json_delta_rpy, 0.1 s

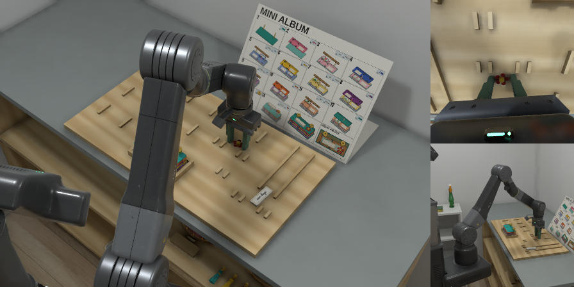R 607 -39 31, 0 0 -100, 24 97 0, 37. Camera -380 -340 1145, 63 24 -74, 35 -94 0

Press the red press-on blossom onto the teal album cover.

{"arm": {"position": {"x": -0.3, "y": 0.3, "z": 0.1}, "grip": 0.17}}
